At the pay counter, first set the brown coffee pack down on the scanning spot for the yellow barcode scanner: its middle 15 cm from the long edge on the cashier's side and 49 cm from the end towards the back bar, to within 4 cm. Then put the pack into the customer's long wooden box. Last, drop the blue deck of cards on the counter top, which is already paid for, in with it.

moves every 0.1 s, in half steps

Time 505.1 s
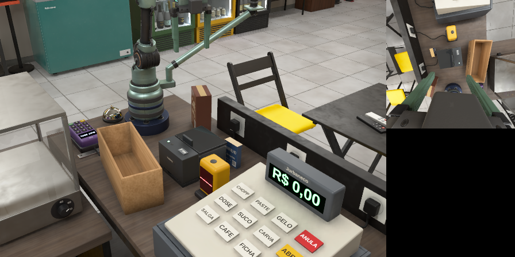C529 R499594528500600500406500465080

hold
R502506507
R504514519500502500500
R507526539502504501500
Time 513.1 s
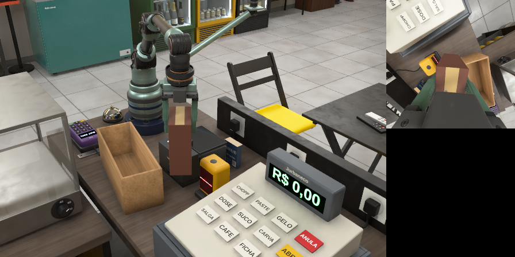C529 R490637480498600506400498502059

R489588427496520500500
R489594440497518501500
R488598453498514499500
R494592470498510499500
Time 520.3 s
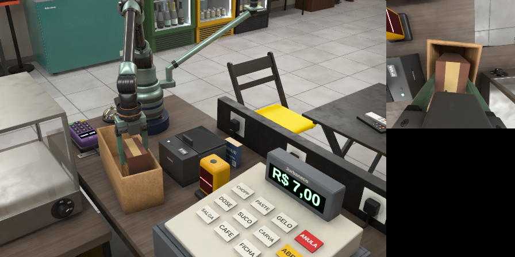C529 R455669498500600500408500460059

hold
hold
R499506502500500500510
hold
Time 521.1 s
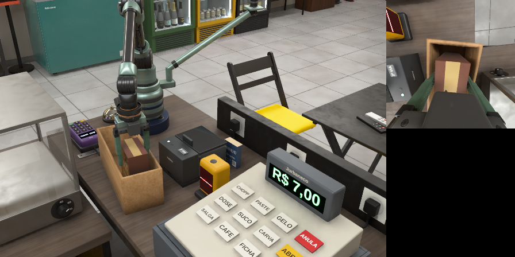C529 R455668498500600500408500460069

R500456500
R500434500
R502430501
R504438501
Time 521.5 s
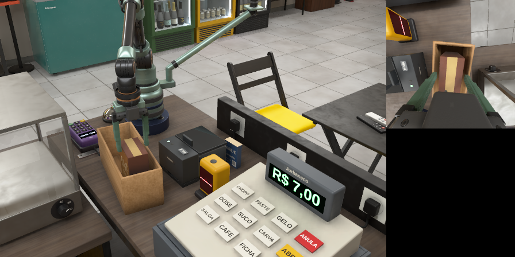C529 R456656498500600500408500460069

R511454506500506500500
R525468514500514500500
R545482523500522500500
R565490531500530500500
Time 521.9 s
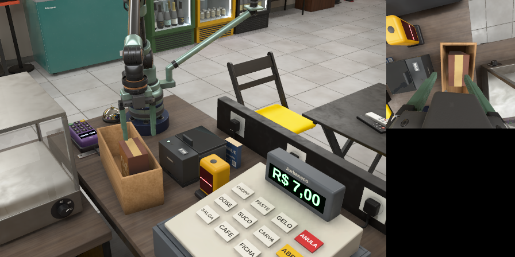C529 R462650502500600499404500471069

R581494539500538500500
R593498544502544501500
R599504548502548501500
R601506549502550501500
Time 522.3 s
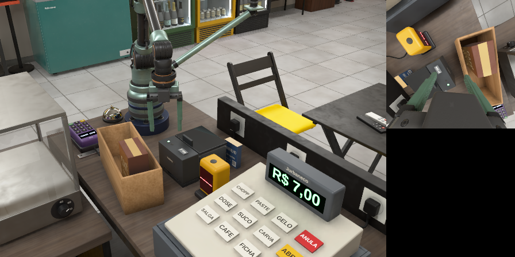C529 R482650511500600500400500502069

R603508550500550500500
R603510550500550500500
R601514549500548500500
R601516549500548500500
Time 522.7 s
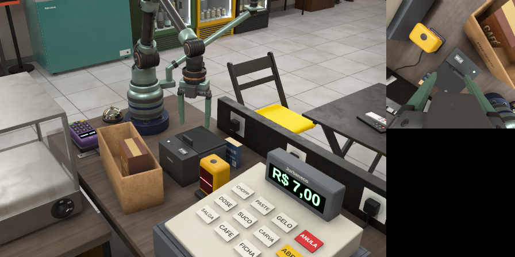C529 R503652521500600500407500536069

R601520549500548500500
R601522549500548500500
R596530545500546500500
R591540541500546500500
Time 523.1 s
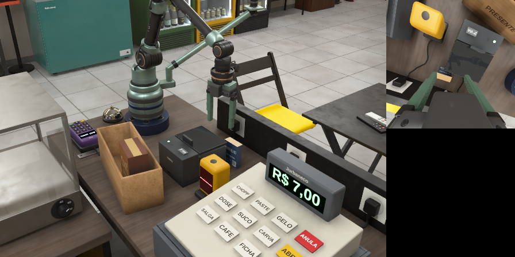C529 R523657531500600500424499565069

R575550533500540500500
R554556521498532499500
R532556510498520499500
R518546505498510499500
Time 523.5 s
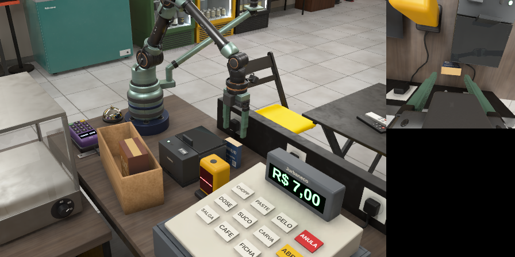C529 R533668536500600500439499579069

R506530500
hold
R500502500500500500500
hold
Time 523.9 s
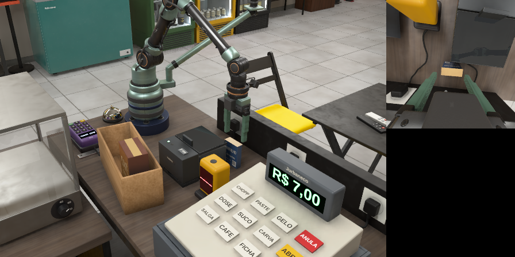C529 R533671536500600500440500580069

hold
hold
hold
hold
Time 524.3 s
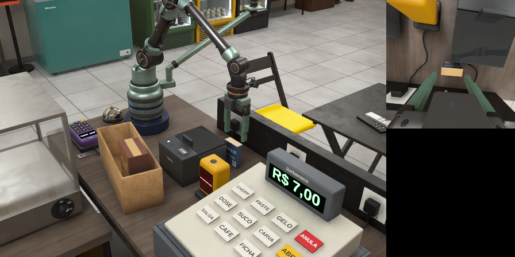C529 R533671536500600500439500580069

R500500500500500500511
hold
hold
hold
